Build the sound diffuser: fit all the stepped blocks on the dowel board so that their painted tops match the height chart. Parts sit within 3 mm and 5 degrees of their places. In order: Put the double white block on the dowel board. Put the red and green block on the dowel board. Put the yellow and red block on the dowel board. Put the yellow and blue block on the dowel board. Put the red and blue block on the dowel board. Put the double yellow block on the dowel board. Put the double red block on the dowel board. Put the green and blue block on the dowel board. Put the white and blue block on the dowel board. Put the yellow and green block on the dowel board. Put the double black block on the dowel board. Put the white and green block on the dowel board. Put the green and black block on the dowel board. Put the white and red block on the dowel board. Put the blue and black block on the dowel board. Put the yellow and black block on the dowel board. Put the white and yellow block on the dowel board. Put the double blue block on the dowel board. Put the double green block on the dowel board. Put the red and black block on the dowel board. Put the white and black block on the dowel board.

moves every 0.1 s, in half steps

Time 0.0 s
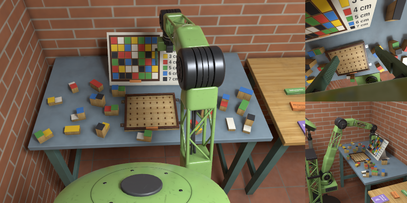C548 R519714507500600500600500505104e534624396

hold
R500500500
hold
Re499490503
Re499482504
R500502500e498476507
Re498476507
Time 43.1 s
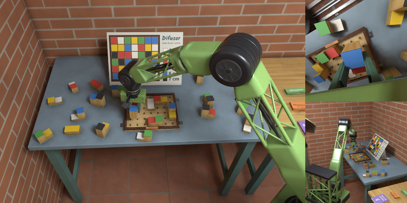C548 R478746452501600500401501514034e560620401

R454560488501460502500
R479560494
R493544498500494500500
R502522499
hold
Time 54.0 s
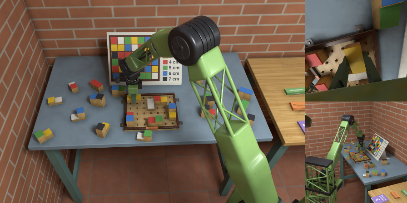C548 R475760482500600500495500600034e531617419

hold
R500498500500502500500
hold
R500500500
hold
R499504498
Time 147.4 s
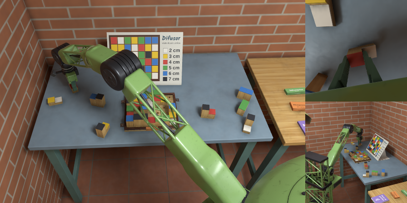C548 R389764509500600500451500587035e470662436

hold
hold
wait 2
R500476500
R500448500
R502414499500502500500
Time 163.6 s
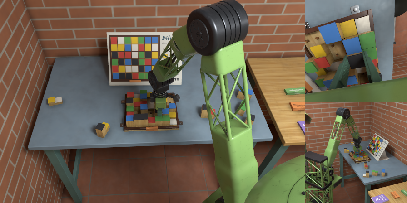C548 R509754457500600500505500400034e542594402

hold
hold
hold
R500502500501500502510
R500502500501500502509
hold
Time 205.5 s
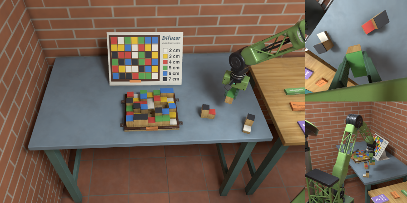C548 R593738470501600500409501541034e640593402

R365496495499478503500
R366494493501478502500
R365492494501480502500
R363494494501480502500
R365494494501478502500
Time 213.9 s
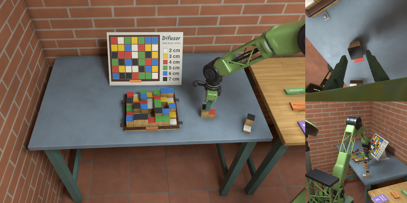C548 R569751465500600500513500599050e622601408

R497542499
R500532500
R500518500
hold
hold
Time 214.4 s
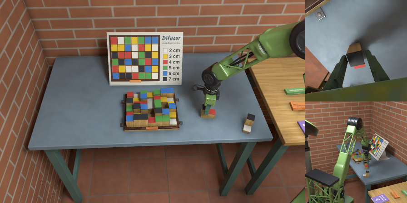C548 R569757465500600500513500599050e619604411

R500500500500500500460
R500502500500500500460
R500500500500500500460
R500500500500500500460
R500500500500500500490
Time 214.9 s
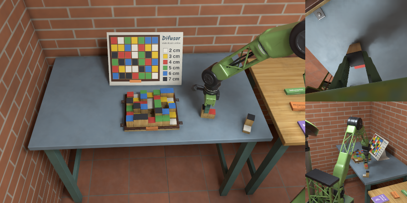C548 R569757465500600500513500599034e619604411

R500500500500500500490
R500500500500500500490
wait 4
R500472500500502500500
R494442502500506500500
R476410504503518501500
R450400509500534500500
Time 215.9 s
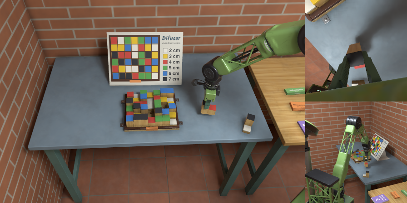C548 R568749465500600500516500599034e623601406

R427414510500554500500
R410444516500568500500
R402466517500572500500
R402474517500572500500
R402480517501574502500
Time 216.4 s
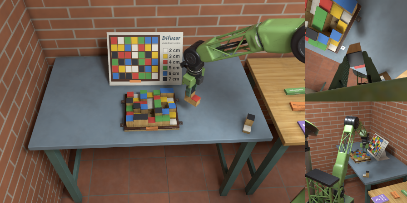C548 R544730469501600500571499571034e615603404

R400490517501574502500
R402496517501574502500
R408504515500568500500
R420514513500560500500
R448528509501540502500
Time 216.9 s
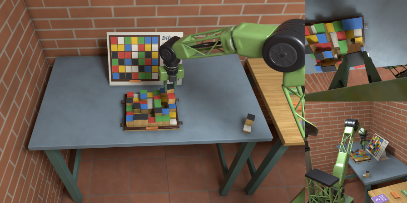C548 R519730474501600500599499514034e599614409

R476534504501520502500
R494522500
hold
hold
hold
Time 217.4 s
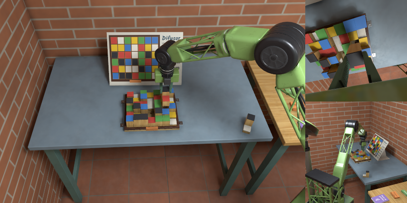C548 R516735474500600500600500505034e596617411

hold
R500504500
R500508500
R500512500
R500512500
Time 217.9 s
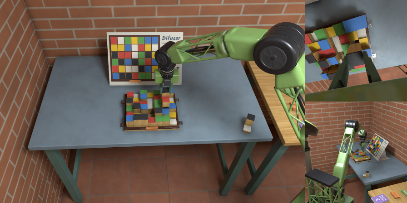C548 R516737474500600500600500505034e596617411

R496510501
R494510502
R496510501
R498512501
R502510499
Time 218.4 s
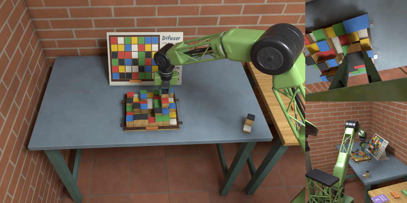C548 R515740475500600500600500505034e594619412

R504510499
R506510500
R502510499
R500510500
R500510500
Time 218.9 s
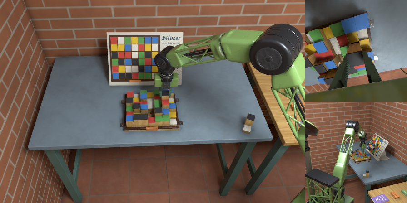C548 R516742474500600500600500505034e594620413

R500512500
R500512500
R500510500
R497508499
R496508495
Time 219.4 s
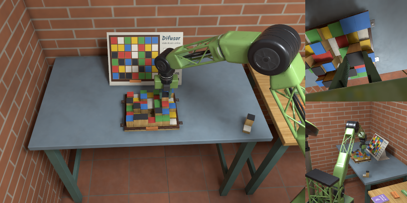C548 R516746474500600500600500505034e593621413

R497510497
R499512498
R500512500
R500512500
R500512500
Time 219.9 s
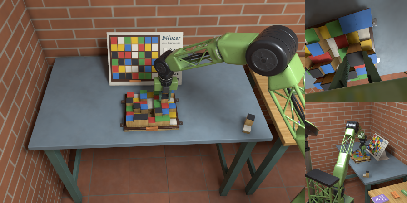C548 R515749474500600500600500505034e592622414

R500512500
R501510502
R503510503
R503510501
R500510500
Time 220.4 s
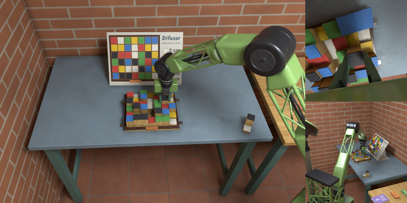C548 R516752474500600500600500505034e591623415

R500512500
R500512500
R500510500
R500508500
hold
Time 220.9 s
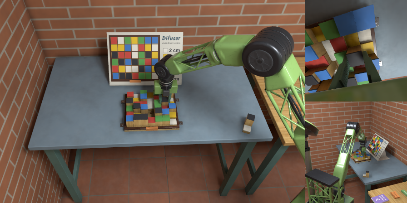C548 R516754474500600500600500505034e590624416

hold
R500502500500500500510
R500502500500500500509
hold
hold
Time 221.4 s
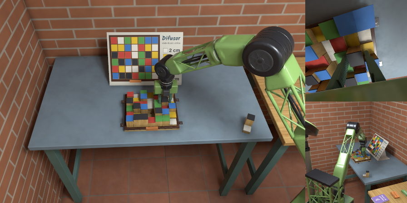C548 R516754474500600500600500505043e590624416

hold
hold
R498476501
R506450498500498500500
R545442489500486500500
R586454481499474498503
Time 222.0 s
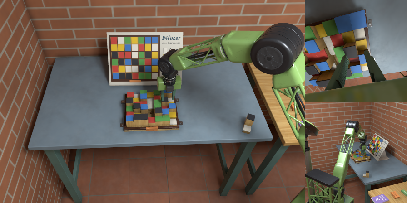C548 R522745473500600500599500512043e595619413

R614472476500466500500
R626488472500462500504
R632496472499460498500
R634498471499460498500
R633498469499460498500
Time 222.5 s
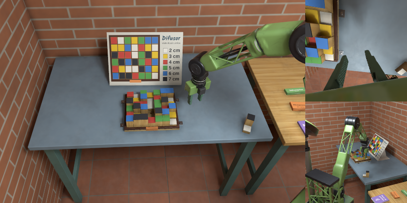C548 R556743465500600500589500546047e616603405

R631498470499460498503
R632498472499460498500
R634500471500460500500
R634498471500460500500
R632498472499460498500
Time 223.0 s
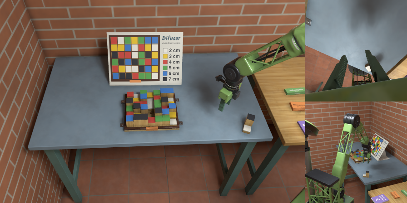C548 R591742456499600500566500575050e637592398

R630500472499460498500
R628502471499460498500
R614508476499464498500
R593518481499472498500
R557528489499484498500
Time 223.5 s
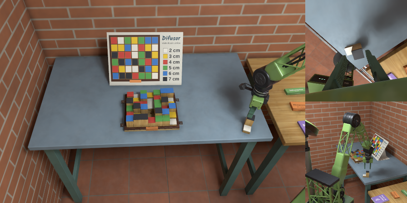C548 R620745449499600500539500592050e653587392

R526532495501492497500
R506524500
hold
hold
hold
R500500500
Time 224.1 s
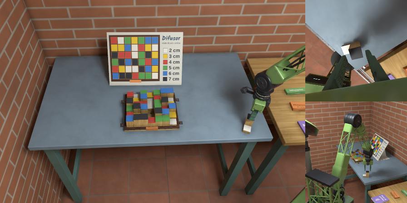C548 R622749449500600500537500593050e653588395

hold
R500512500
R498532501
R498544501
R500540500
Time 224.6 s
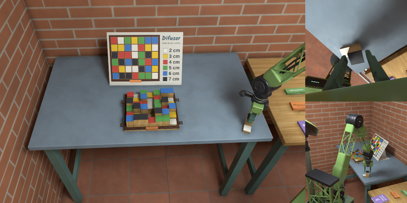C548 R622755449500600500537500593050e650590400

R500528500
hold
hold
R501498497500500500460
R500500500498500501460
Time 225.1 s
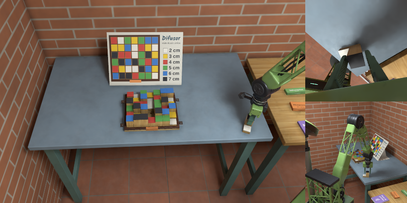C548 R622758449500600500537500593043e648591403

R500500500498500501460
R500500500500500500463
hold
R500500500
hold
hold
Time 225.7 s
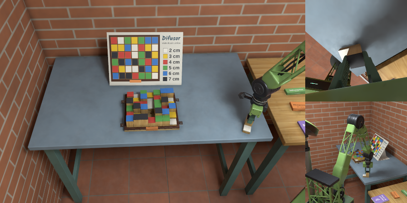C548 R622758449500600500537500593034e648591403

R498476501
R496448501
R479416501500498500500
R457402504500496500500
R427412508500492500500
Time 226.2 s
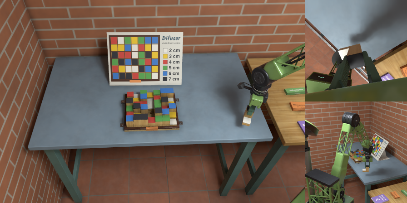C548 R615739450500600500535500594034e653586390

R401436513500490500500
R379468516500488500500
R372486514500488500500
R370496517498488501500
R370496517499486503500
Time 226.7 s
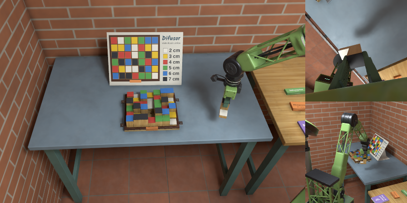C548 R583732454501600500525500597034e641589391

R370496515501486502500
R370496515501486502500
R369496518501488502500
R370496517501488502500
R370498515501486502500
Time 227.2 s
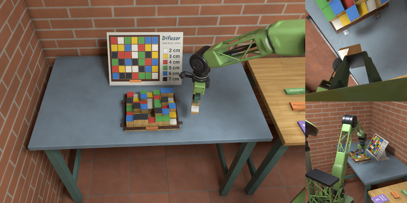C548 R548730459501600500513500599034e621598397

R370496515501486502500
R370496517500488500500
R370496517500488500500
R372500516501488502500
R376502515501488502500
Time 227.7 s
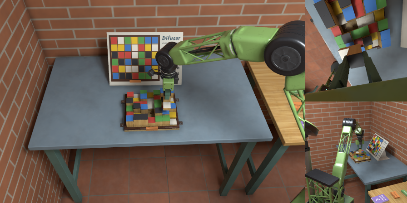C548 R517729463501600500502500600034e599611403

R391510514501488502500
R411520512501490502500
R447528506
R478532503
R496520501
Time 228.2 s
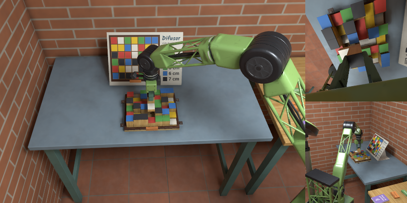C548 R498735466500600500495500600034e585623407

R500508500
hold
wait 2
R500502500
R501506502
R500510500
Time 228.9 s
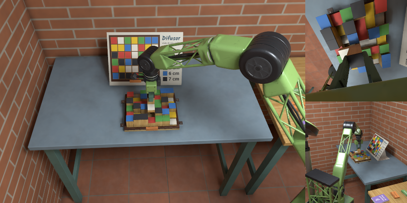C548 R498736466500600500496500600034e585623407

R502510499
R502510499
R504510501
R504510499
R502510499
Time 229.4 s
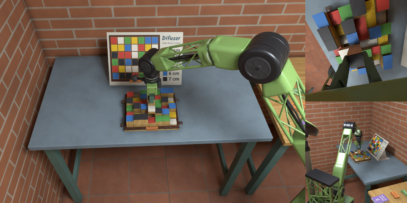C548 R499739465500600500496500600034e584624408

R498510501
R496510501
R496510501
R498512501
R500512500
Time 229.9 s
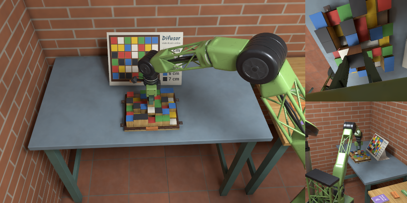C548 R498742466500600500496500600034e583625409

R504510499
R504510501
R503510501
R502512499
R501512497
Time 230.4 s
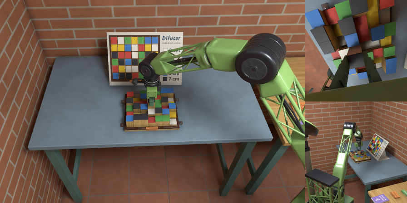C548 R499745466500600500495500600034e583626409

R499510498
R499510498
R501512497
R501512497
R502510499
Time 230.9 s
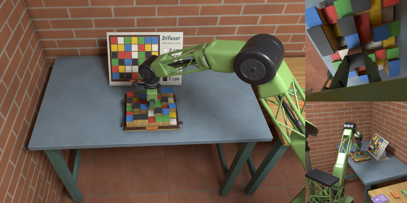C548 R499748465500600500495500600034e582627409

R500510500
R500510500
R500512500
R498510501
R499510503
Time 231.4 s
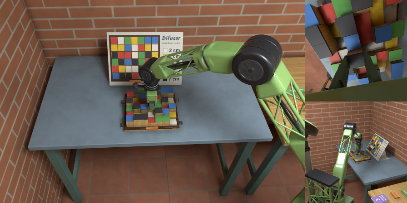C548 R498751465500600500496500600034e581628410

R498510501
R500512500
R500512500
R500512500
R500508500
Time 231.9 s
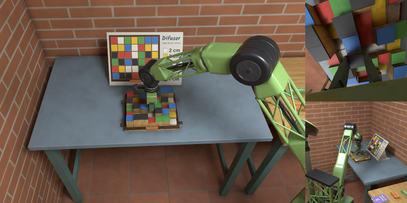C548 R498754465500600500496500600034e580629411

R500504500
hold
hold
R500502500500500500510
R500502500500500500509
hold
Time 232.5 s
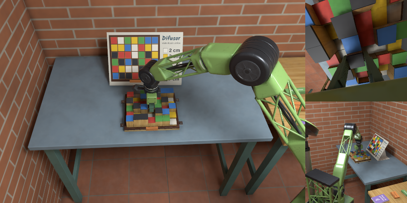C548 R498755465500600500496500600044e579630411

hold
hold
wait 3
R500472500
R506446498500500500515
R530430481
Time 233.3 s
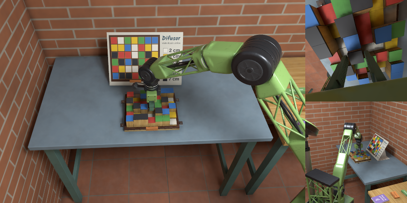C548 R499749465500600500496500600048e581627410

R557434463500500500533
R583440446
R595450438499500498532
R595440438
R592424441497500499514
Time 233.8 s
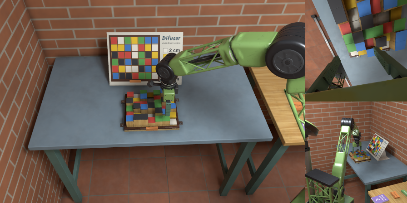C548 R519733451500600500496500600099e600608397

R592420441
R590430442
R586458443
R580484449
R563500462
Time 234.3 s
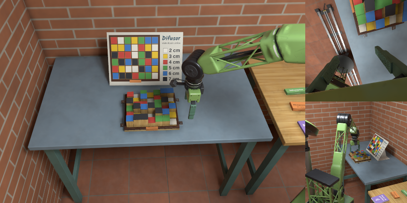C548 R542719436500600500496500600104e623592382

R543500472
R523500486
hold
hold
hold
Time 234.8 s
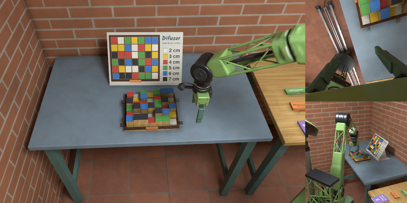C548 R548719432500600499496501600104e627590379

hold
hold
hold
hold
hold
